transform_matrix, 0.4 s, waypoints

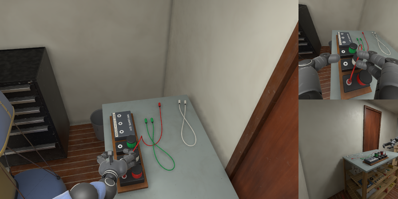R 719 -347 199, 26 84 -48, 96 -27 6, 42, tips 0 -33 159, 15 32 160, -15 32 161. Base. Camera 690 -935 1056, 20 71 -67, 97 -24 3
matrix: 0.072 0.962 0.264 0.719 0.474 -0.266 0.839 -0.347 0.878 0.064 -0.475 0.199; gripper: 0.042; thumb: 0.000 -0.033 0.159; index: 0.015 0.032 0.160; middle: -0.015 0.032 0.161
base: 0.000 0.000 0.000

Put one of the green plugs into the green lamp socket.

matrix: -0.179 0.973 -0.144 0.745 0.629 0.226 0.744 -0.313 0.757 0.043 -0.653 0.219; gripper: 0.043
base: 0.000 0.000 -0.001
